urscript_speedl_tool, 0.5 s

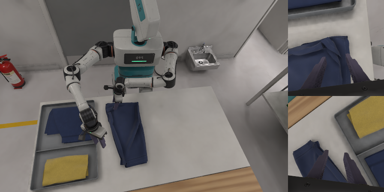R -145 1012 334, 16 97 -18, -87 22 45, 44. L -95 1135 673, -16 99 -4, -21 1 98, 55. Base. Camera 1194, 9 83 56, 99 -11 0

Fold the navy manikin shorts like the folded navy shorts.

speedl(in_tool([0.000, 0.000, 0.000, 0.00, 0.00, 0.00]), a=5) # right
rq_move(167) # right
speedl(in_tool([-0.001, -0.003, 0.043, 0.00, 0.00, 0.00]), a=5) # left
rq_move(145) # left
set_base([0.000, 0.000, 0.000])
